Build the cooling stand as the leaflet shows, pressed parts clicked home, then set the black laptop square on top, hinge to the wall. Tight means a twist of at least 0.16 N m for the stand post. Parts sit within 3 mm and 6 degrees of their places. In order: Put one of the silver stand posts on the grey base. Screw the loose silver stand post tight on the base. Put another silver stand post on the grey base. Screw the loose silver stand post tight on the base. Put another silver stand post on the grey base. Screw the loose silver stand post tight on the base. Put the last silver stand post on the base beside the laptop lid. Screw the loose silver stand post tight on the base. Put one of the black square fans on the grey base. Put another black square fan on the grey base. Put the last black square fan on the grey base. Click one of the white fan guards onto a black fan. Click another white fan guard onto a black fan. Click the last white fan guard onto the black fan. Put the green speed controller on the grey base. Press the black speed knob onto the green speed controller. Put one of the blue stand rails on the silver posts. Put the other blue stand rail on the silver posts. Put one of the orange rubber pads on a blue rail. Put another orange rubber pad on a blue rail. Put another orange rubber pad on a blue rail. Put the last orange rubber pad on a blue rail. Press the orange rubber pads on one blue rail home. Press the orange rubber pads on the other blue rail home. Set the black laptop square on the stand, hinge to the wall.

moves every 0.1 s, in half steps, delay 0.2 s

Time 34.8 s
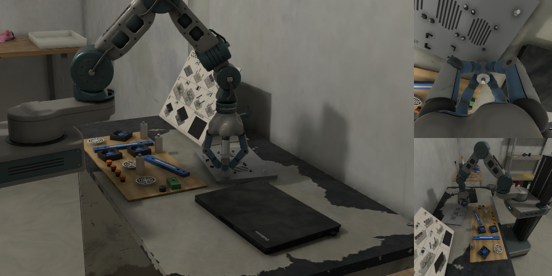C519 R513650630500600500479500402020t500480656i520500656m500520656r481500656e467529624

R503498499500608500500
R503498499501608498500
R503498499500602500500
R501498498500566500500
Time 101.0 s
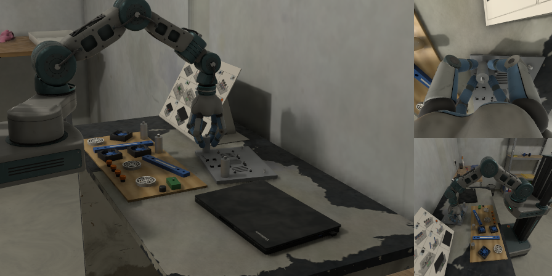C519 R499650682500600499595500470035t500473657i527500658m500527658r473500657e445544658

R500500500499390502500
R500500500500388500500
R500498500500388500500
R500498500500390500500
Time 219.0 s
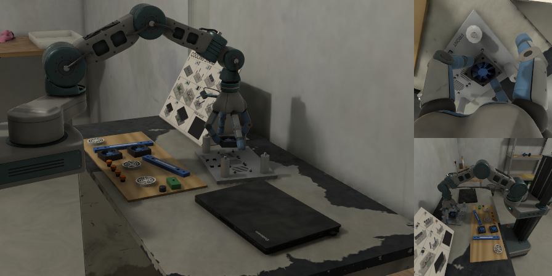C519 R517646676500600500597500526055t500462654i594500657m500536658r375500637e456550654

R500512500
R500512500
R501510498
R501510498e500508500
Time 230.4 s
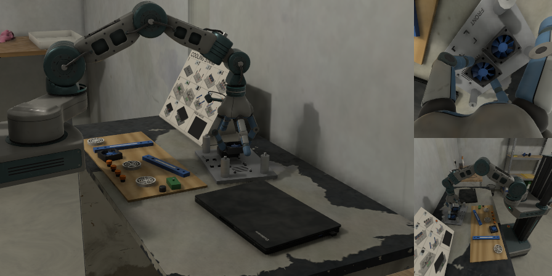C519 R521645660500600500597500526056t500463658i624500638m500538658r376500638e458548646

R499512502
R499512502
R500512500
R500510500
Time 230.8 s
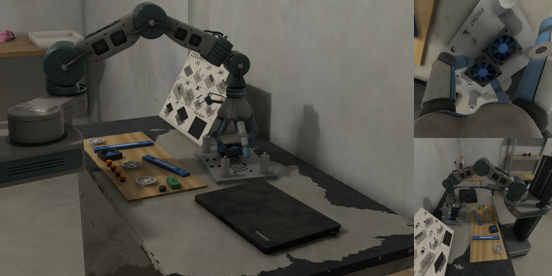C519 R521647660500600500597500526056t500463658i624500638m500538658r376500638e459549646

R500510500
R500512500
R500512500
R500512500
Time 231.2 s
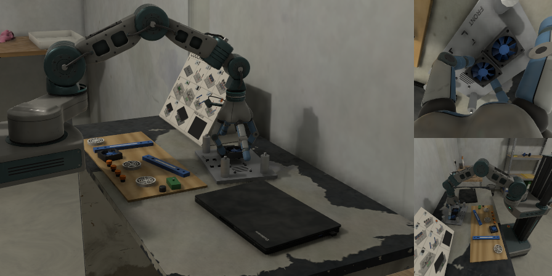C519 R521649660500600500597500526056t500463658i624500638m500538658r376500638e459550646

R500510500
R500510500
R501512498e498510499
R499512497e498510499
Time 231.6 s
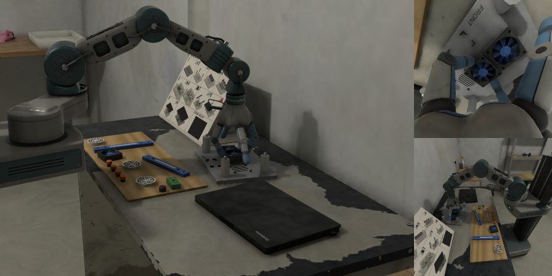C519 R521652660500600500597500526056t500463658i624500638m500538658r376500638e460551647

R500498500e498496499
hold
hold
hold
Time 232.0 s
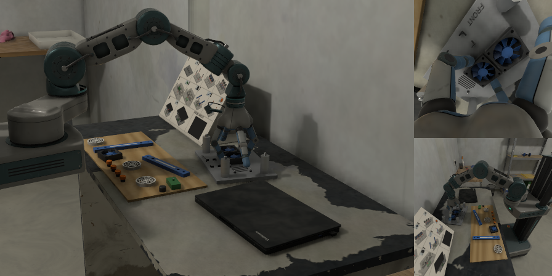C519 R521652660500600500597500526056t500463658i624500638m500537658r376500638e460551647

hold
hold
R500498500
R500496500
R500494500
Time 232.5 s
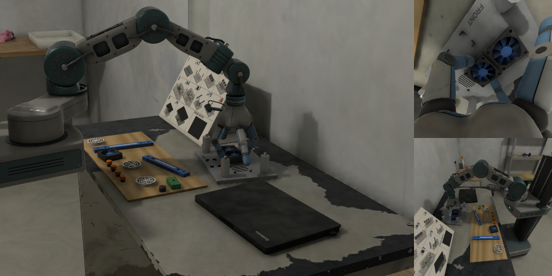C519 R521652660500600500597500526056t500463658i624500638m500537658r376500638e460552647

hold
R501498498
R501502498
R501504498
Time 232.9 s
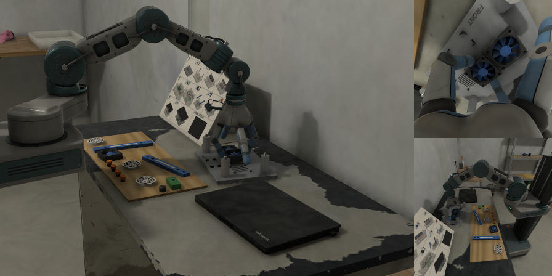C519 R521652660500600500597500526056t500463658i624500638m500537658r376500638e460551646

R500506500
R500506500
R500508500
R500506500
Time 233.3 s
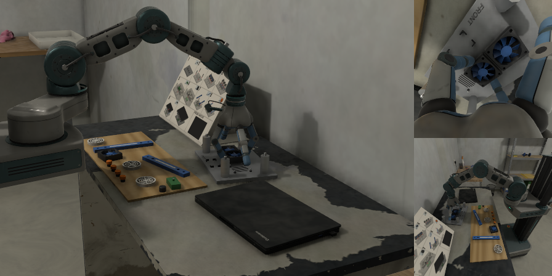C519 R521653660500600500597500526056t500463658i624500638m500537658r376500638e460552646

R500506500
R500504500
R500504500
hold
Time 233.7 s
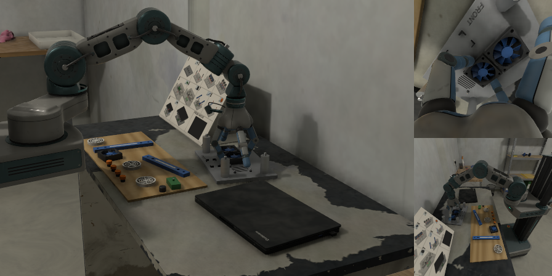C519 R521654660500600500597500526055t500463658i624500638m500537657r376500638e460552647

R500500500
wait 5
Rt500501500m500499500
Rt500501500m500499500
Rt500499500m500501500
R500498500t500497500m500502500
R500478500t500495500m500505500
R496452499t500491500m500509500
R479422501500498500500m500507500
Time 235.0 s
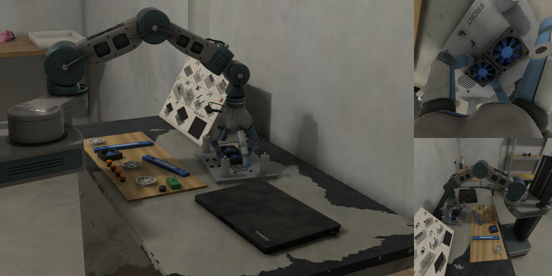C519 R521652660500600500597500526062t500459658i624500638m500540658r376500638e460551646

R452408505500494500500t500496500
R413430510500490500500
R382466512499488502500
R367490516499488502500
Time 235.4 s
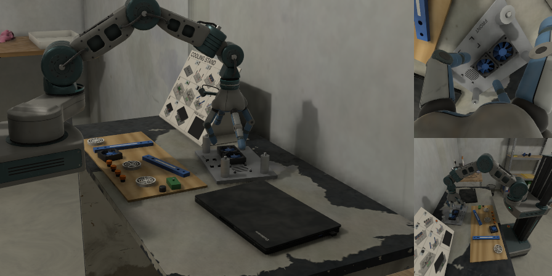C519 R511637661501600500596499529075t500453658i624500638m500547658r376500638e448538646

R365498515499486502500
R363500514499486502500e396460502
R363500514499486502500e395468500
R363500514499486502500e400468497
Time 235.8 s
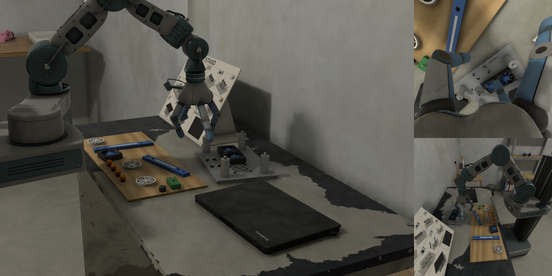C519 R484635664501600501592499538075t500453658i624500638m500547658r376500638e427528647

R365500513499486502500
R367500514497486501500
R365498515497486501500
R367498516499486502500
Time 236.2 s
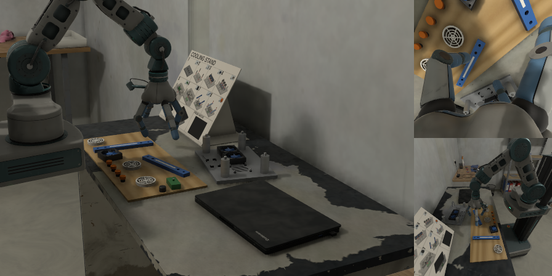C519 R455635667501600501588499548075t500453658i624500638m500547658r376500638e406521646

R374500514499488502500
R393500512499488502500
R413500508499490502500
R443500507499494502500
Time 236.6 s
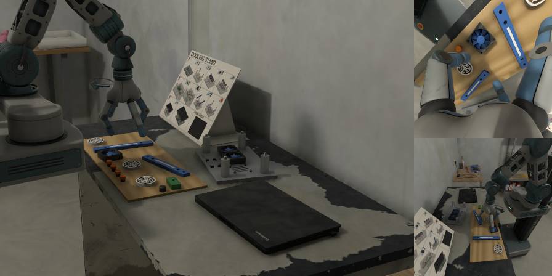C519 R429635670501600500583499556075t500453658i624500638m500547658r376500638e389516643

R465500503
R484500503
R496500501
hold
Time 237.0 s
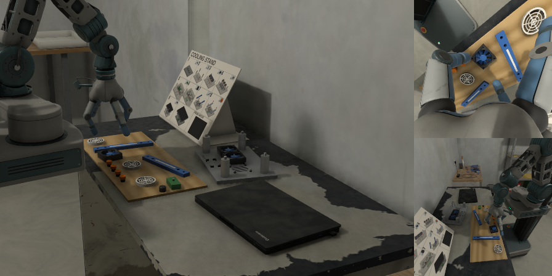C519 R420635671500600500582500558075t500453658i624500638m500547658r376500638e383515642

hold
hold
R500514500500498500500
R502530501
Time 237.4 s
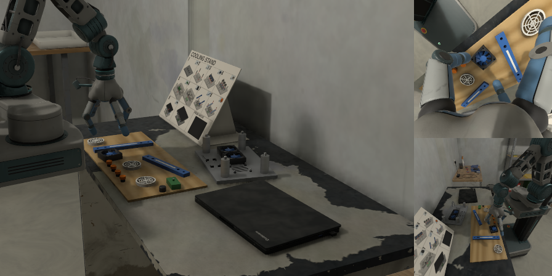C519 R420635671500600500582500558075t500453658i624500638m500547658r376500638e384515642

R502554501
R502568501e540532532
R500572500e540536532
R500562500e537532529
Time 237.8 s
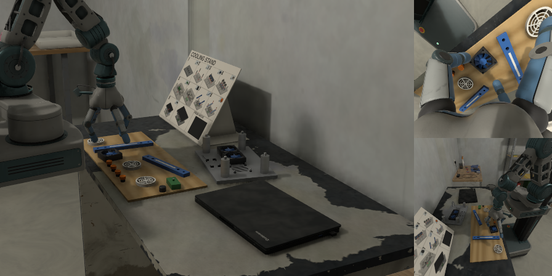C519 R421645671500600500581500558075t500453658i624500638m500547658r376500638e390520647

R500544500e527522521
R501526498e515514511
R500512500e505506504
hold
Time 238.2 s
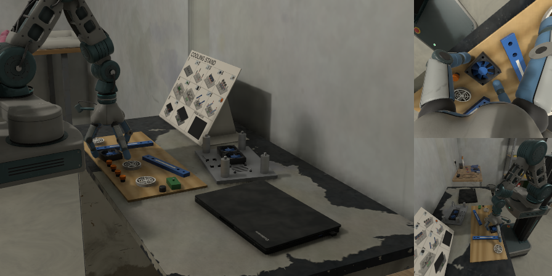C519 R421655671500600500581500558075t500453658i624500638m500547658r376500638e396525652

hold
hold
hold
Rt500511500m500490500
hold
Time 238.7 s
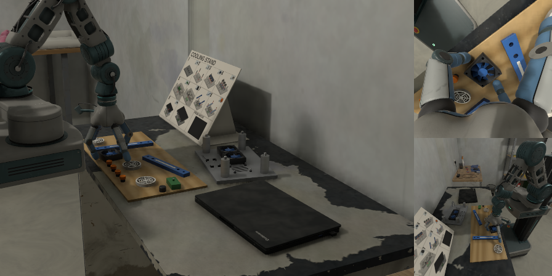C519 R421656671500600500581500558075t500453658i624500638m500547658r376500638e396525652

Rt500508499
hold
Rt500502499m500496499
Rt500503499m500494498
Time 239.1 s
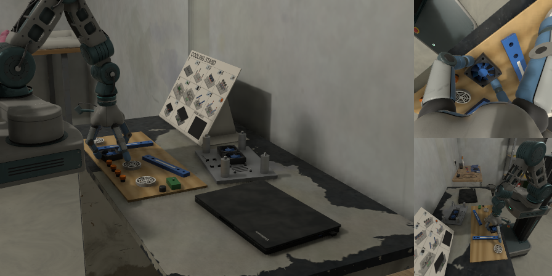C519 R421656671500600500581500558058t500462658i624500638m500539658r376500638e396525652

Rt500504499m500492497
Rt500505499m500491497
Rm500491497
Rt500506500m500491498
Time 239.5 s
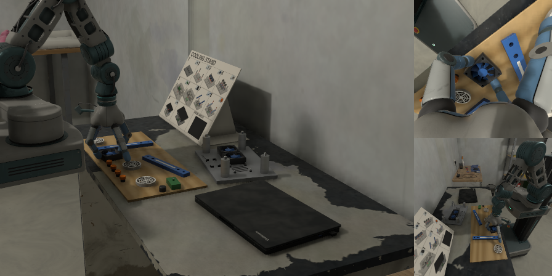C519 R421656671500600500581500558056t500462657i624500638m500537657r376500638e396525652

hold
hold
hold
R501476498
R505450497
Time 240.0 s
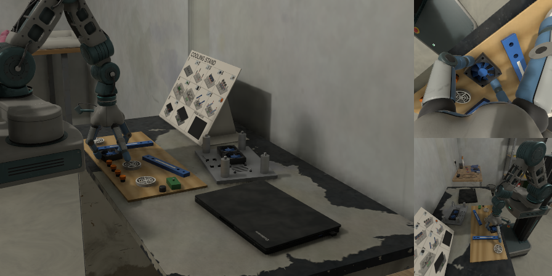C519 R421656671500600500581500558056t500463659i624500638m500537658r376500638e396525652

R532428491500504500500
R566424484500508500500
R603450474500510500500
R626482469499512502500
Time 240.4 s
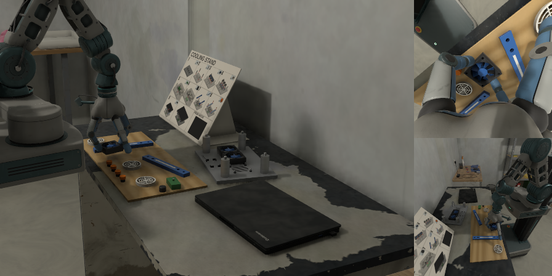C519 R425645670500600500582500557056t500463659i624500638m500537658r376500638e392519646

R639504467499514502500
R641506466500514500500
R638506465501514498500e591532498
R637506467501514498500e594538495
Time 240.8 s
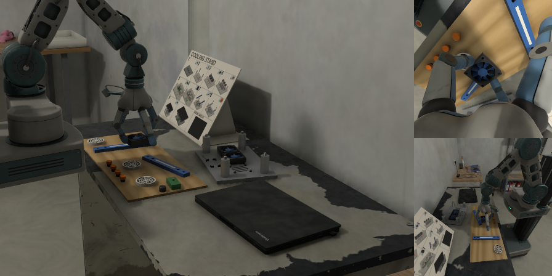C519 R451641664499600500587500550056t500463659i624500638m500537658r376500638e410522646

R635508466500514500500e595540493
R637508466501512498500
R637506467501512498500
R637506467501514498500
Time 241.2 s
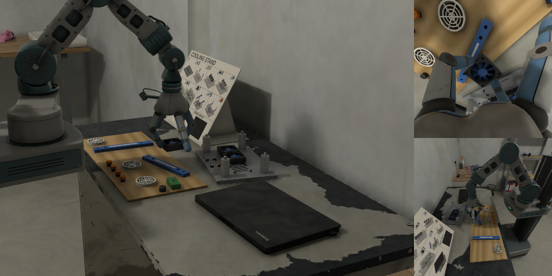C519 R479643657499600500591501541056t500463659i624500638m500537658r376500638e430530644

R635506466501514498500
R628506468501512498500
R610504472501510498500
R586504480501508498500
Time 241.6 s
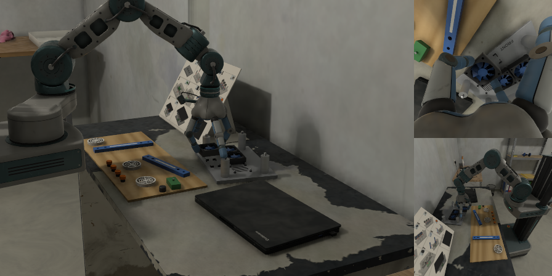C519 R508644650499600500595501532056t500463659i624500638m500537658r376500638e451540641

R559502487501506498500
R534502492501504498500
R516500497
R505500497
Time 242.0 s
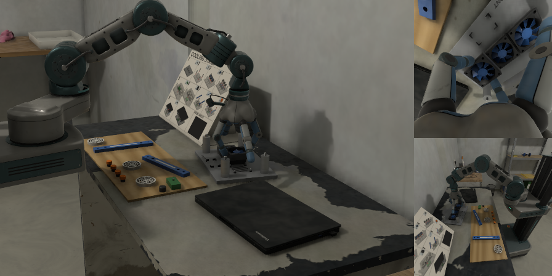C519 R524645646499600500596501527056t500463659i624500638m500537658r376500638e462546638

hold
R500500500501500498500
hold
hold
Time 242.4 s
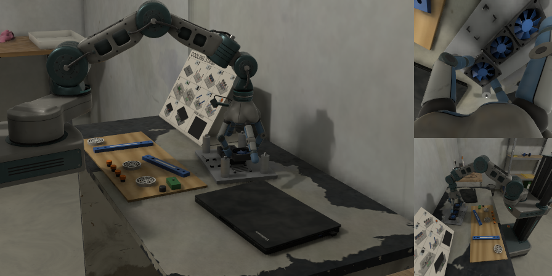C519 R525645645500600500596500527056t500463659i624500638m500537658r376500638e462546638

hold
hold
R500504500
R498508499
R498512499498500499500
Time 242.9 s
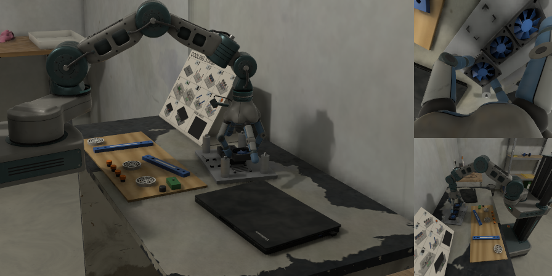C519 R525645645500600501596500527056t500463659i624500638m500537658r376500638e462546638

R500512500
R500512500
R501512498e504514501
R498512499
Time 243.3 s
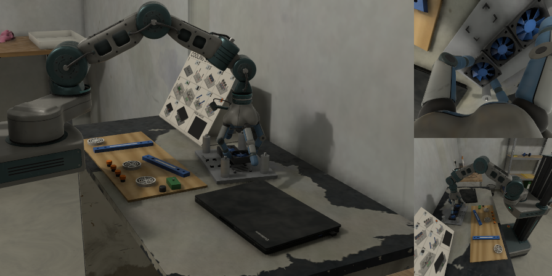C519 R525648645500600500596500527056t500463659i624500638m500537658r376500638e462547639

R500510500
R500510500
R500512500
R500512500
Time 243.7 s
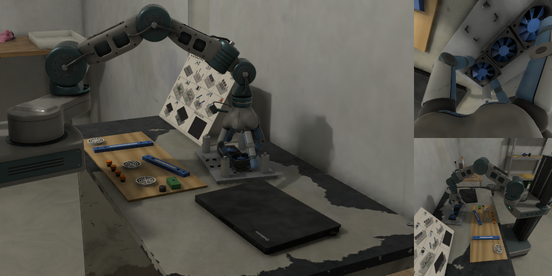C519 R525650645500600500596500527056t500463659i624500638m500537658r376500638e462549639

R500512500
R500512500
R500512500
R500498500
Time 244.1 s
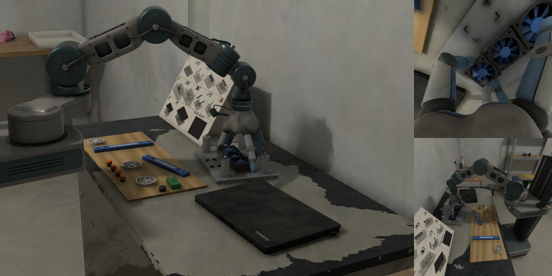C519 R525652645500600500596500527055t500463659i624500638m500537658r376500638e463551639

hold
hold
hold
hold
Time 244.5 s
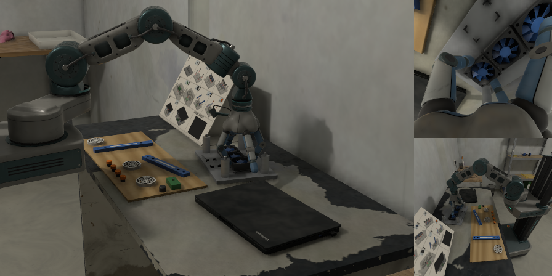C519 R525652645500600500596500527055t500462659i624500638m500537658r376500638e463550639

R500500500
hold
R500498500
R500494500
R499494502
